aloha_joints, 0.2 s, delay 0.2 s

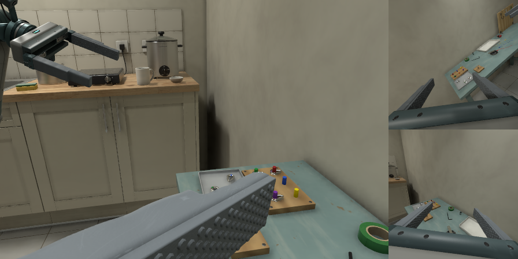R joints 31 22 -8 133 -130 74 6, 628 -112 1098, 72 66 -22, 66 -75 -6, 128. L joints -6 43 62 140 -96 87 -21, 436 483 1113, 90 -25 -36, -38 -86 -33, 121. Torso joints 680. Camera 543 -151 1172, 15 93 -34, 99 -17 -2
[-0.096, 0.758, 1.078, 2.441, -1.672, 1.518, -0.367, 0.94, 0.537, 0.390, -0.148, 2.322, -2.271, 1.289, 0.111, 1.00, 0.680]

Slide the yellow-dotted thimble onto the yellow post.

[-0.020, 0.780, 0.815, 2.432, -1.865, 1.443, -0.249, 0.32, 0.538, 0.389, -0.149, 2.321, -2.271, 1.290, 0.112, 1.00, 0.680]
